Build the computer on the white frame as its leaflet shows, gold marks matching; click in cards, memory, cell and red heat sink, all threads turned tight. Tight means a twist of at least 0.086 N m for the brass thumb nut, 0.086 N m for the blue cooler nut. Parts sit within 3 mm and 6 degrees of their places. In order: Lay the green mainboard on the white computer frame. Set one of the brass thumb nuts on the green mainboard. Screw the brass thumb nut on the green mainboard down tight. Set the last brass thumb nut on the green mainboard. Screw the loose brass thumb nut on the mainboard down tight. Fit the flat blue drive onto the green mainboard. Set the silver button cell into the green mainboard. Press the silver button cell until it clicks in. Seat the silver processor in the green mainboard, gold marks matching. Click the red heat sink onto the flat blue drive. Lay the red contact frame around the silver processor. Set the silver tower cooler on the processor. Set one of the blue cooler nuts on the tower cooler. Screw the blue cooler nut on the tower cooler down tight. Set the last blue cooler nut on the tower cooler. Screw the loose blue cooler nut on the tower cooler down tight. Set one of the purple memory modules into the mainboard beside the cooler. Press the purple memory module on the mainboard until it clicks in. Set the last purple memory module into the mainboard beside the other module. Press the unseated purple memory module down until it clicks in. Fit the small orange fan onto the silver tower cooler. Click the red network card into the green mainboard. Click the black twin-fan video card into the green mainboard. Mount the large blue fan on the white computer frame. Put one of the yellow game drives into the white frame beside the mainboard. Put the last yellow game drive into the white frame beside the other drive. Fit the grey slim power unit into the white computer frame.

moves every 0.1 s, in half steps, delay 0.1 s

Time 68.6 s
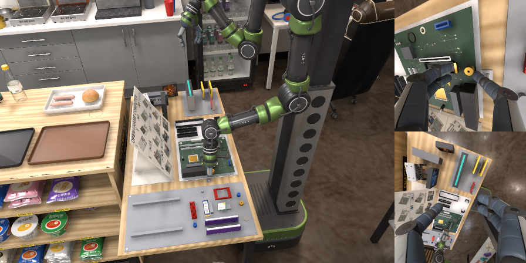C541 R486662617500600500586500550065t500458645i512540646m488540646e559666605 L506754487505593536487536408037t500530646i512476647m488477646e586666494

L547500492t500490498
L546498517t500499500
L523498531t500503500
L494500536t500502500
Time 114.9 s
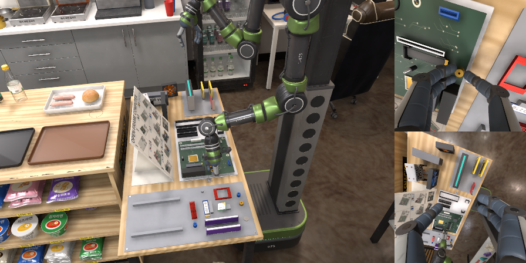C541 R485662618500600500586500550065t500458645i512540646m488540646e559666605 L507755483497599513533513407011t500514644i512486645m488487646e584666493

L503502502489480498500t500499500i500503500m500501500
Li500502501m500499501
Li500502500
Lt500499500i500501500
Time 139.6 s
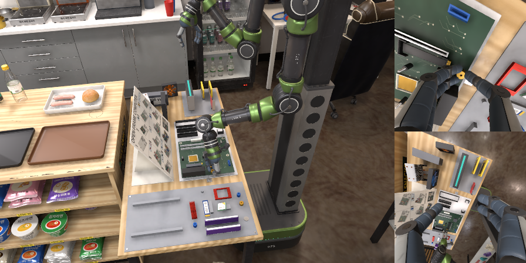C541 R485662618500600500586500550065t500458645i512540646m488540646e559666605 L508756485499600504540504409006t500516644i512495646m488493646e581666492

L500496496499546502500
L500498496499548502500
L500496496499548502500
L499496497499548502500
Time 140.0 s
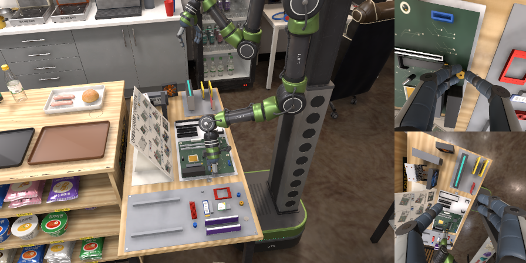C541 R485662618500600500586500550065t500458645i512540646m488540646e559666605 L508756485500600504516504401006t500516644i512494646m488492646e584666492

L499496497499548502500
L499496497499548502500
L499496497499544502500t500485494i500514494m500515493
L499496497499540502500
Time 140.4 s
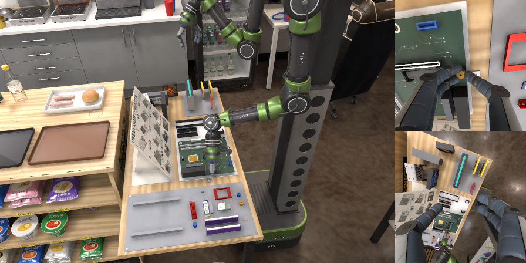C541 R485662618500600500586500550065t500458645i512540646m488540646e559666605 L508756485501600504488504401006t500516644i512494646m488492646e588665492

L499498497500526500500
L499498497500514500500
hold
L499496497499502502500
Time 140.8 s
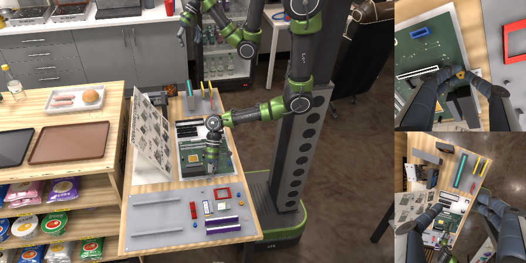C541 R485662618500600500586500550065t500458645i512540646m488540646e559666605 L508756485502600504474504404006t500516644i512494646m488492646e590665491

hold
hold
L499498497499516502500
L498498496499530502500
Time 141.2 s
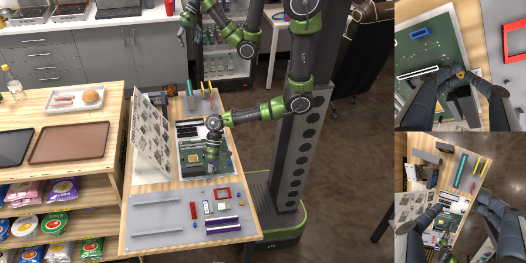C541 R485662618500600500586500550065t500458645i512540646m488540646e559666605 L508756485501600504473504404006t500515644i512494647m488492646e591665491

L498498496500542500500
L497498498500546500500
L497498498499548502500
L497498498499548502500
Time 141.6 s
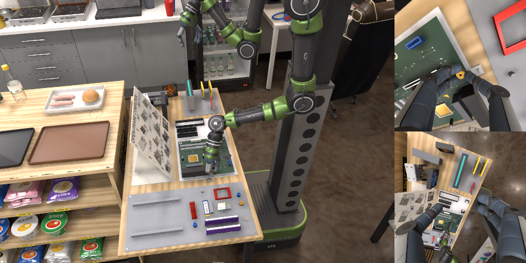C541 R485662618500600500586500550065t500458645i512540646m488540646e559666605 L508756484503600503452504412006t500515644i512494647m488492646e593665491

L497496498501548503500
L497496498501546503500
L497498498501534503500i500515492m500516492
hold
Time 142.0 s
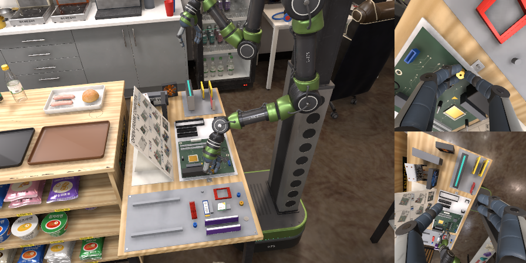C541 R485662618500600500586500550065t500458645i512540646m488540646e559666605 L508756484503600503430504428006t500515644i512494647m488492646e597664492

hold
hold
hold
L501500498500500500500
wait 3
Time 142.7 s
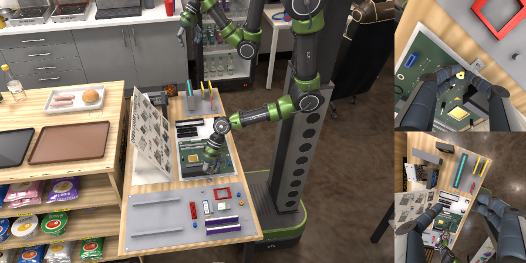C541 R485662618500600500586500550065t500458645i512540646m488540646e559666605 L508756484503600503427504432005t500516644i512495646m488492646e598664492

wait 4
Lt500486495i500513494
Lt500493498i500506498m500508497
Lt500500499i500500501m500500501
L501500498t500501500i500499500m500498500
Lt500503499i500498499m500497499
Lt500502500i500498499m500498499
hold
Lt500499500m500499500
Lt500497500i500499500
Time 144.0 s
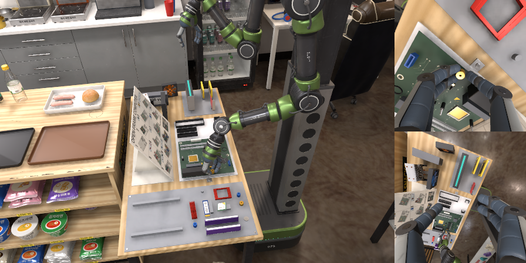C541 R485662618500600500586500550065t500458645i512540646m488540646e559666605 L508756484503600503427504432012t500519644i512491646m488488646e598664492

L500498500500496500500t500496500
L498496499499488502500
L498496499500462500500t500497500
L498498499500428500500m500501500
L501498498500398500500i500501500
